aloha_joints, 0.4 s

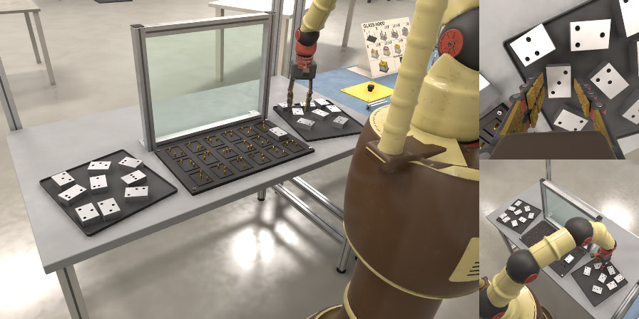R joints -2 47 24 76 0 33 20, 685 21 50, 0 0 -100, -31 -95 0, 52. Torso joints 358. Base. Camera -526 680 648, 80 -28 -54, -31 -95 4
[-0.033, 0.817, 0.427, 1.321, -0.006, 0.572, 0.357, 0.40, 0.358, 0.000, 0.000, 0.000]

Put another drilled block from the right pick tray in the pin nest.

[-0.033, 0.840, 0.431, 1.307, -0.008, 0.558, 0.360, 0.24, 0.358, 0.000, 0.000, 0.000]
